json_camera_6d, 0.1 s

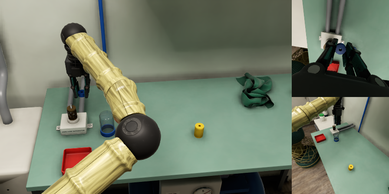R -244 -25 1282, 0 80 60, 100 0 1, 26. Camera 1824, 0 -79 -61
{"arm": {"position": [-0.244, -0.025, 1.282], "rotation": [-0.008, -0.603, 0.798, 1.000, -0.004, 0.007], "gripper": 0.026}}

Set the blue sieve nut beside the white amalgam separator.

{"arm": {"position": [-0.217, -0.008, 1.321], "rotation": [0.131, -0.604, 0.786, 0.991, 0.074, -0.109], "gripper": 0.000}}
